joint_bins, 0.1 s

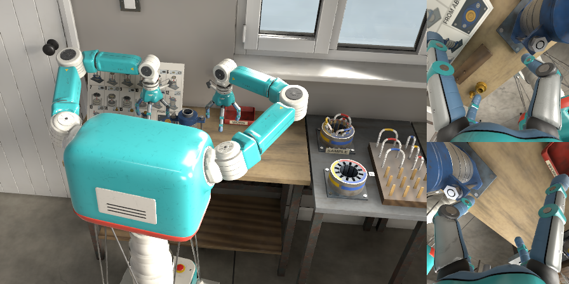R joints 96 55 -72 106 -78 90 -28, 448 -161 180, 1 2 -100, 16 -99 -2, 101, tips 0 -57 123, 95 0 110, 0 57 123, -95 0 110. L joints 99 48 -72 113 -76 90 4, 393 108 181, -1 0 -100, 16 -99 0, 101, tips 0 58 123, 96 0 109, 0 -56 123, -97 0 108. Torso joints 324. Camera -933 -469 1247, 74 18 -65, 25 -97 2

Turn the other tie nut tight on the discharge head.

128 131 129 140 129 127 137 204 128 128 128 128 128 128 128 128 128 128 128 128 127 127 127 118 127 130 119 203 128 128 128 128 128 128 128 128 128 128 128 128 128
